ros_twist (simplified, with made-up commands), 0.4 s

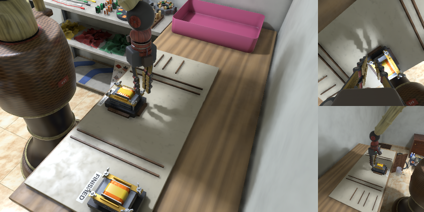R 568 35 104, 1 0 -100, -54 -84 0, 24. Base. Camera 875 -547 692, -26 64 -72, 91 41 4

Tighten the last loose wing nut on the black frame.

twist: {linear: {x: 0.000, y: 0.000, z: 0.001}, angular: {x: 0.00, y: 0.00, z: 0.13}}
gripper: {position: 0.028}
cmd_vel: {linear: {x: 0.000, y: 0.000}, angular: {z: 0.000}}
